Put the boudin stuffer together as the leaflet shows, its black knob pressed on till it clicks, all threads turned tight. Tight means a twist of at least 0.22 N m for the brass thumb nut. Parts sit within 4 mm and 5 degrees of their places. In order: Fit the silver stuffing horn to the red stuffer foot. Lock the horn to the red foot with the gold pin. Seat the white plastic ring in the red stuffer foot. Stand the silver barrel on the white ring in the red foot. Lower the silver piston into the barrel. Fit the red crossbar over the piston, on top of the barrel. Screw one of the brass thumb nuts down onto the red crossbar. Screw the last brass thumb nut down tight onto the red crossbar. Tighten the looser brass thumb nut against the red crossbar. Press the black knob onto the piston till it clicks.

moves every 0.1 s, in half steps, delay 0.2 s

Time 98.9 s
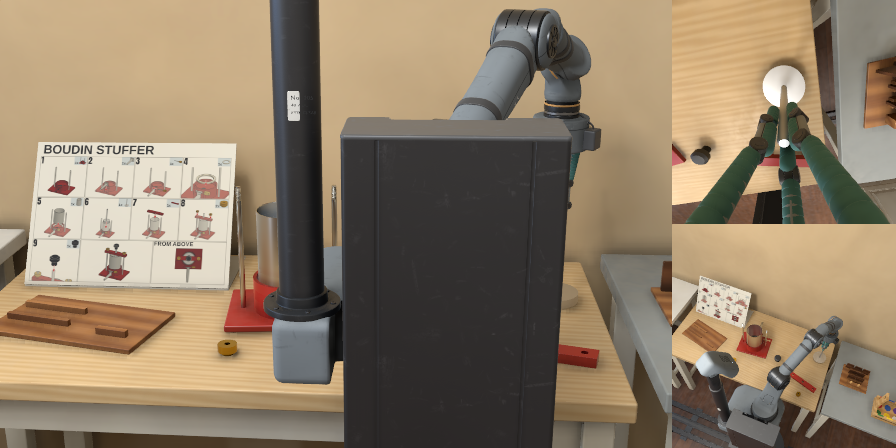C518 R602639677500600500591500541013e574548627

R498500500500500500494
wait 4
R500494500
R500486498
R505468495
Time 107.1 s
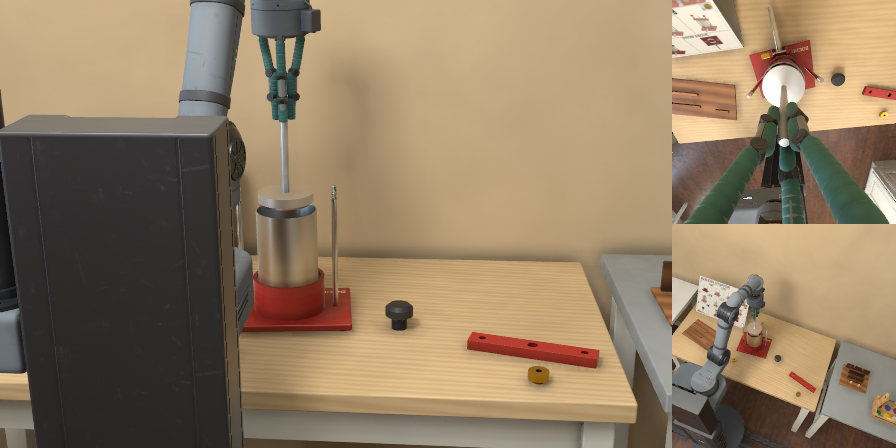C518 R477584666500600500586500550013e461515609

hold
hold
R498500498
R498504500
R496510501500500498500
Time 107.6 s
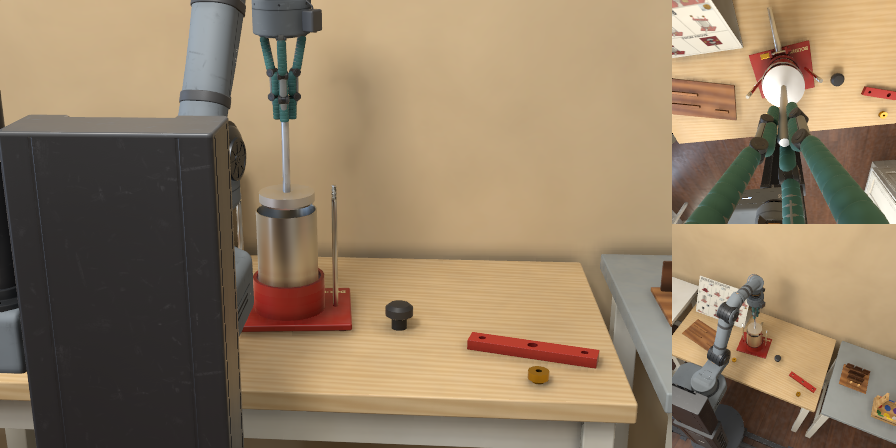C518 R477584666500600500586500551013e461515609

R496514499
R496516499
R500518498
R500528498
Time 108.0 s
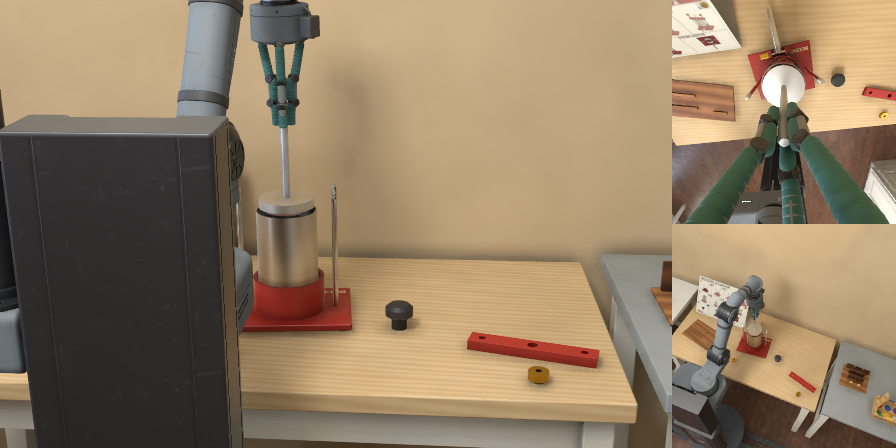C518 R477587666501600500586499550013e460515609

R500538500
R498548500
R500556498
R500560498
